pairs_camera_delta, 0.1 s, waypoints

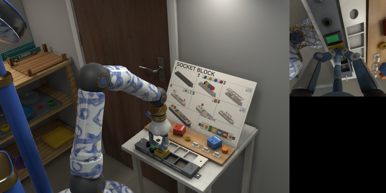R 71 213 1318, 10 85 52, 99 -10 -2, 0, tips 0 -7 147, 6 4 147, -6 4 147. Base. Camera 934, -10 -85 -52

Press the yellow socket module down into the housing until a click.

position x=+20 y=-13 z=-5 rotation rx=-0.6 ry=-5.5 rz=-3.4 grip=+3 thumb thumb_x=+0 thumb_y=-2 thumb_z=+0 index index_x=+2 index_y=+1 index_z=+0 middle middle_x=-1 middle_y=+1 middle_z=+0 | base forward=+0 left=+1 turn_left=+0.0
